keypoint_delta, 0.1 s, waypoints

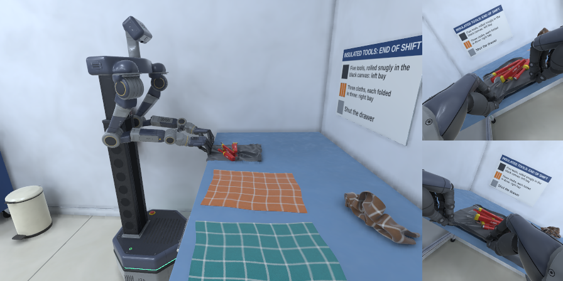R -33 442 1217, 49 83 25, 86 -50 -3, 0, tips 15 41 124, 22 51 126, 4 48 125, -13 49 122, -28 50 109. L -21 443 1344, 44 83 -33, -85 51 13, 0, tips 14 -37 126, 20 -49 125, 4 -49 126, -13 -48 121, -27 -50 110. Base. Camera 1282, -1 30 95, 100 4 0

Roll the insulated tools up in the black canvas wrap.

R498504500494502500505496500t500495500i500506500m500509500r500508500l500509501 L498502501496503502505498500t502500499i501492501m500492500r500491500l500492500 B500500500
